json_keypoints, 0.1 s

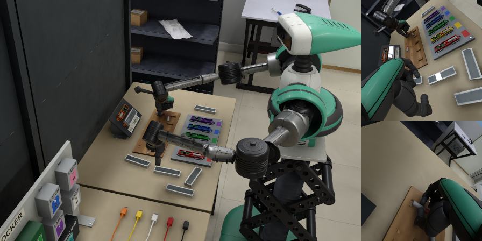R 606 -126 849, -1 0 -100, 1 -100 0, 0, tips 18 34 106, 19 55 108, 6 43 68, -10 40 60, -21 40 55. L 491 311 959, 0 0 -100, -17 98 0, 25, tips 16 -19 106, 16 -74 108, 7 -44 74, -10 -40 66, -21 -39 59. Base. Camera 194 1429 1946, 16 -80 -57, -97 -24 6
{"right": {"points": [607.3, -125.9, 968.7, 605.8, -115.8, 848.7, 606.1, -135.9, 848.7], "thumb": [17.8, 34.0, 106.5], "index": [19.1, 55.0, 108.1], "middle": [6.3, 43.3, 67.8], "ring": [-9.7, 39.9, 60.4], "little": [-21.5, 40.2, 54.8]}, "left": {"points": [490.8, 310.9, 1078.6, 487.2, 333.0, 958.6, 495.0, 289.0, 958.6], "thumb": [16.3, -19.4, 106.5], "index": [16.3, -74.4, 107.9], "middle": [6.6, -43.7, 73.9], "ring": [-9.6, -40.3, 65.5], "little": [-21.0, -38.8, 59.3]}, "base": [0.0, 0.0, 0.000]}

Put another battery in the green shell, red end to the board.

{"right": {"points": [607.5, -125.9, 968.4, 605.9, -115.9, 848.4, 606.2, -135.9, 848.4], "thumb": [17.6, 36.5, 104.5], "index": [19.3, 51.1, 105.6], "middle": [6.3, 44.3, 65.3], "ring": [-9.7, 41.0, 57.9], "little": [-21.3, 41.4, 52.4]}, "left": {"points": [490.9, 310.9, 1078.5, 487.2, 333.3, 958.5, 495.1, 288.8, 958.5], "thumb": [16.4, -18.8, 106.8], "index": [15.9, -74.5, 107.8], "middle": [6.6, -43.7, 74.0], "ring": [-9.7, -40.5, 65.6], "little": [-20.7, -38.8, 59.3]}, "base": [0.0, -0.2, 0.000]}
